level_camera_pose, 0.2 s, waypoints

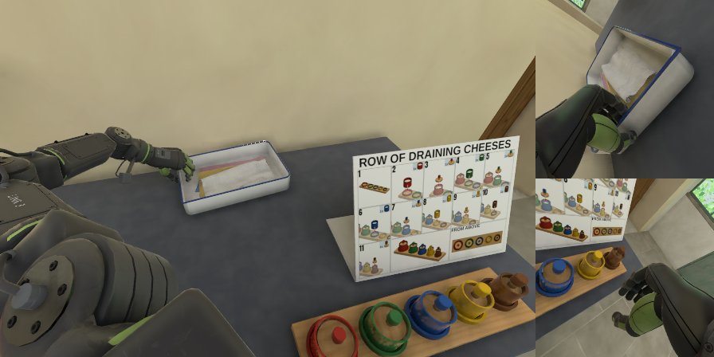R 401 418 78, -1 100 1, 71 0 71, 28, tips 15 25 124, 21 68 125, 4 68 125, -12 69 122, -27 71 109. L -280 539 597, 5 96 28, -98 11 -19, 18, tips 15 -30 125, 21 -63 125, 4 -63 125, -12 -64 122, -28 -65 109. Base. Head 45 42. Camera 577, 0 67 74, 100 0 0
R600605269499600501571500571028t500500500i500500500m500500500r500500500l500500500 L430635399505596528402511481018t500500500i500500500m500500500r500500500l500500500 B500500500 E500500

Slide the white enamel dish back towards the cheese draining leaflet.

L430635400504596528403511477018i500499500m500501500 E499500
